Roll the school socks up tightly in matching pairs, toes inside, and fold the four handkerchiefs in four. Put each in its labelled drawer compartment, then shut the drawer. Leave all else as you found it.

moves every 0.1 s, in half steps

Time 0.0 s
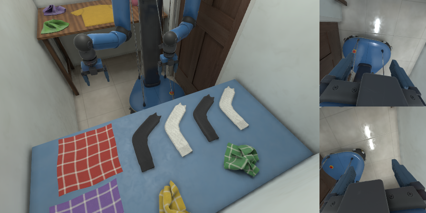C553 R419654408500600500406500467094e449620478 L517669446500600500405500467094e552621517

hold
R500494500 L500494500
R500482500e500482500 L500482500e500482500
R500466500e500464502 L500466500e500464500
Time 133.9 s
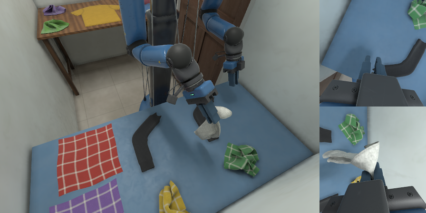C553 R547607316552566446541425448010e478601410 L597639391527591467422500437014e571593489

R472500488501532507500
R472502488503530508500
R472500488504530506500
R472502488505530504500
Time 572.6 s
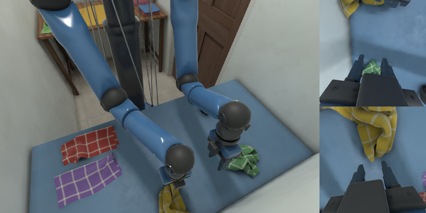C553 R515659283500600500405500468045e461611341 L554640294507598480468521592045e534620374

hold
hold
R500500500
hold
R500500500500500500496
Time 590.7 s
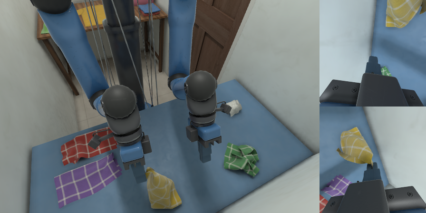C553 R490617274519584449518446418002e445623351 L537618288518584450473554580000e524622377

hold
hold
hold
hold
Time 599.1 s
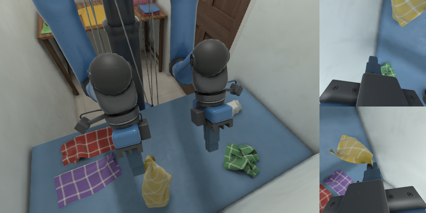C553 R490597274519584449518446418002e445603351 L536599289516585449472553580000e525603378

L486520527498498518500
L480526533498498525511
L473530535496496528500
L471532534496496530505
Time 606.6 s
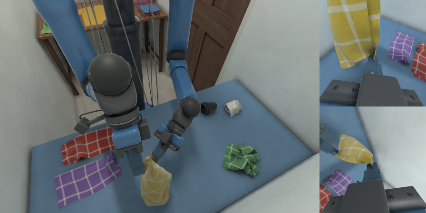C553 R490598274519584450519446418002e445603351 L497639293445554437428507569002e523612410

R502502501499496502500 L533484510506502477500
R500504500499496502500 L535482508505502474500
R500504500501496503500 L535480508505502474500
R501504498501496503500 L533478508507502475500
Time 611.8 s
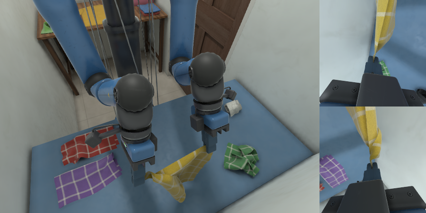C553 R489607271500585448545453424002e447603352 L539608292519587455465549580002e524605382

hold
R498500499499500502500
hold
hold
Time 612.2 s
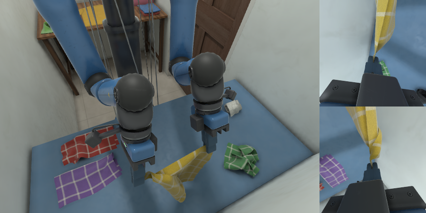C553 R489607271500585448545454424002e447603352 L538608292519587455465549580002e524605382

hold
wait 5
R497502503501502496500 L498496499
R494506504503502491500 L496494501
R494510504507502486500 L492490499
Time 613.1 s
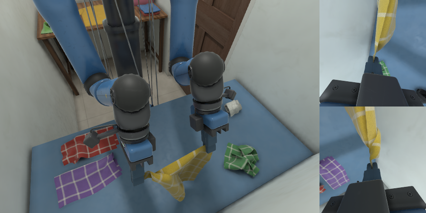C553 R488608271504586449542453423002e446603352 L538607292519587455465549580002e524604382

R495510507511504481500 L489488496498500499500
R497514509513506477500 L487486495
R498516512513504475500 L484486496498502499500
R498516512513504475500 L484484496
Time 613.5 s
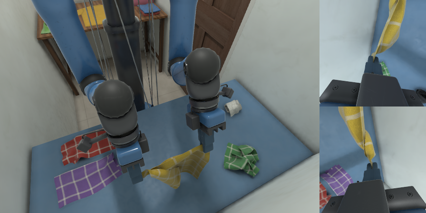C553 R488611273517589457531454417002e442605353 L535604291519587454466550580002e523604380

R499516510513504475500 L484484496499500497500
R500516511515504476500 L484486496
R500516511515506476500 L484486496498500499500
R502518511514506473500 L487486495
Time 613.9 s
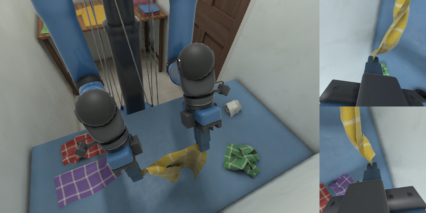C553 R488615276533588466519458411002e437606354 L531601290520586453466551579002e522603378

R502518511514506473500 L487486495498500499500
R502516511513504475500 L484486496
R502518511513504475500 L484486496498500499500
R503518510513506475500 L486486497
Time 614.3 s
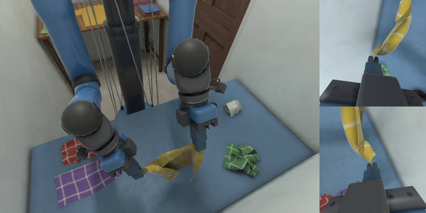C553 R488619278549583473508465407002e432608358 L528598289521585452466552578002e520602376

R505520510513506475500 L488486498498500499500
R507520511513506475500 L488486498496500499500
R510522514513504475500 L486486497
R512522513513504475500 L486486497
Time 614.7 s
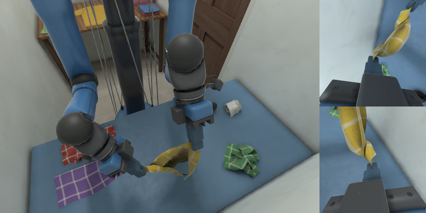C553 R490623280562576478499473404002e429610362 L526595289521584451466554577002e519601375

R514522514516506474500 L488488498498502499500
R516522514514506473500 L488488498
R518524515513504475500 L488486498498500499500
R519524513513504475500 L488486498
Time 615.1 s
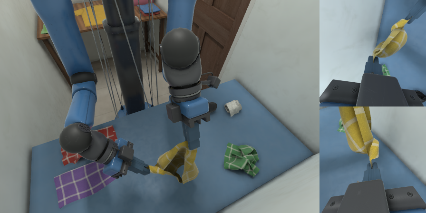C553 R494629283576562484491486401002e426611367 L523592288521584450467555577002e517600373

R521524514513506475500 L488486498498500499500
R520524516513506477500 L488488498
R516522514511504481500 L490488499498500499500
R513518511509504486500 L494490500
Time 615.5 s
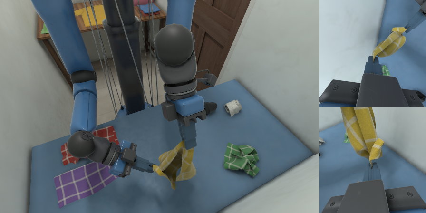C553 R499634286586550486485497401002e425612370 L520590288522583449468555577002e516599372

R510516508507502492500 L496492499498500499500
R504512506503500497500 L498492499
hold
hold
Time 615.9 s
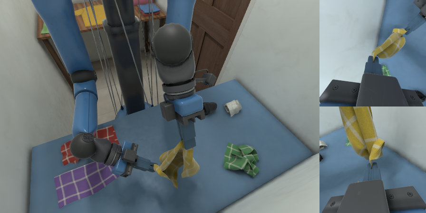C553 R500635287588546486485499401002e425612371 L520590287522583449468556577002e515599372

hold
R500500500500500500500
hold
hold
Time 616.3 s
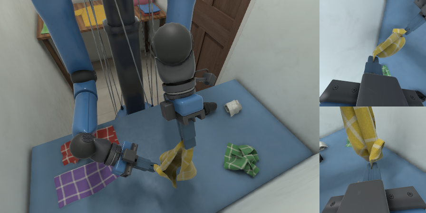C553 R500634287588545486485499401002e425612371 L520590287522583449468556577002e515599372

hold
hold
R499504502501500503522
hold
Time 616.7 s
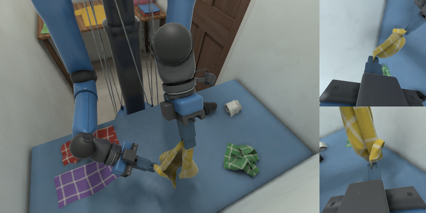C553 R500634287588545486484499401002e425612371 L520590287522583449468556577002e515599372

hold
hold
hold
hold
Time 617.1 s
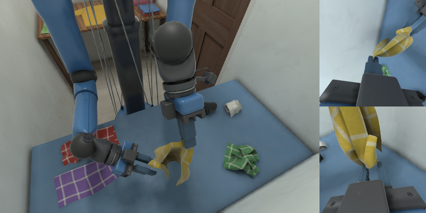C553 R500635287588546486484500401024e425612371 L520589287522583448468556576002e515599371

R497498501499500502500
R493500502
R489500502501500503500
R484494503
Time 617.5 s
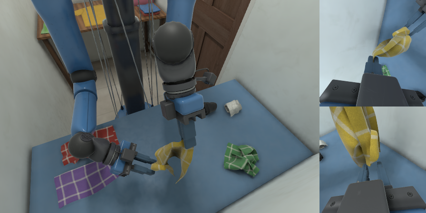C553 R498635287587547486484500401024e424612372 L520589287522583449468556576002e515599371

R482490504
R480490503
R478488503500500500506
R480488503
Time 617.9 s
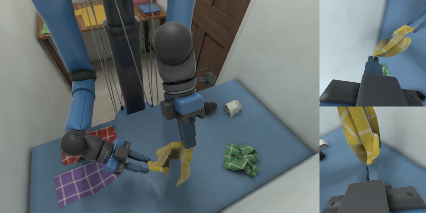C553 R494633288587547486484500401024e423612373 L520589287522583449468556576002e515599372

R484490503500500500510
R489492502
R491496501
hold
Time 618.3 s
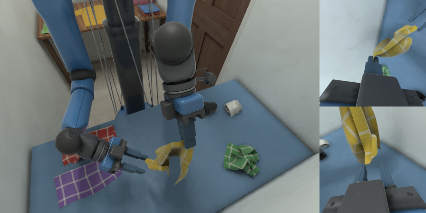C553 R491631288587547486484500401034e423612374 L520589287522583449468556576002e515599372

R500498500
hold
hold
hold
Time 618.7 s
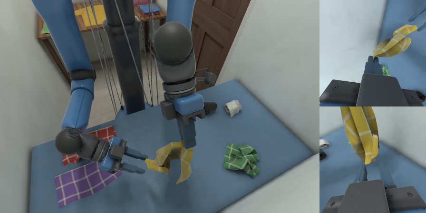C553 R491631288587547486484500401034e423612374 L520589287522583449468556576002e515599372

hold
hold
hold
hold
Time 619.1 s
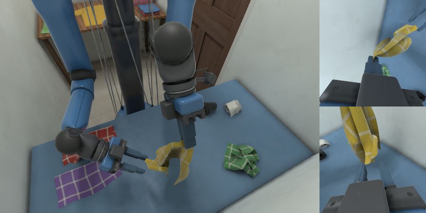C553 R491631288587547486484500401034e423612374 L520589287522583449468556576002e515599372

hold
hold
hold
hold
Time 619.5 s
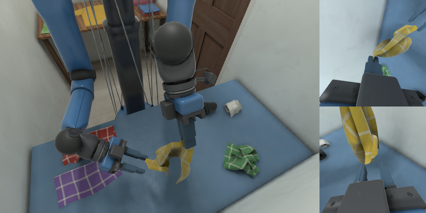C553 R491631288587547486484500401034e423612374 L520589287522583449468556576002e515599372

hold
hold
hold
hold
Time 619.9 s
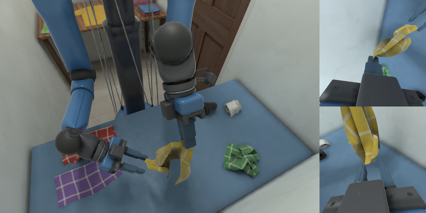C553 R491631288587547486484500401034e423612374 L520589287522583449468556576002e515599372

hold
hold
hold
hold
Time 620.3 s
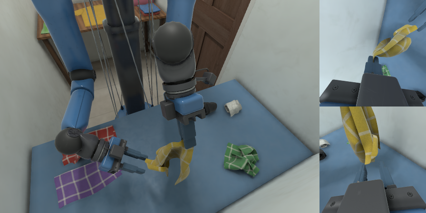C553 R491631288587547486484500401034e423612374 L520589287522583449468556576002e515599372

hold
hold
hold
hold
R497498501 L500500500500504500500
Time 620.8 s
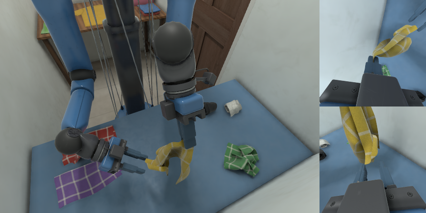C553 R491631288587547486484500401034e423612374 L520589287522583449468556577002e515599372

R493496502 L500500500500510500500
R489492502 L500498500498514499500
R488490504 L500498500498518499500
R485490505 L500500500500524500500
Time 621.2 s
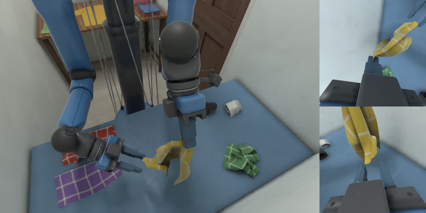C553 R488629289587547486484500401034e423612375 L520589287516583446478556580002e517599372

R483490505 L501500498500526500500
R486492503 L501500498498526499500
R489494500 L499500497498526499500
R489496500 L499500497500526500500
